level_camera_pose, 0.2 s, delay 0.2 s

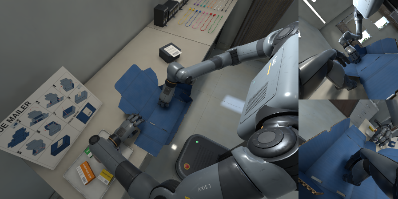R 85 746 465, 6 98 18, -53 19 -83, 16, tips 17 28 123, 25 58 123, 6 64 123, -14 66 121. L -84 713 302, 43 73 53, -45 68 -57, 57, tips 17 -10 124, 27 -83 125, 6 -84 125, -16 -84 121. Base. Camera 1565, -3 84 55, 100 4 0
R521686366506598518447519417016t500500500i500500500m500500500r500500500 L479678326543573553455568443057t500500500i500500500m500500500r500500500 B500500500

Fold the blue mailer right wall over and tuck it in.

R523689366507598519448520417028i502520504m500504503 L480679329544573552454568443058
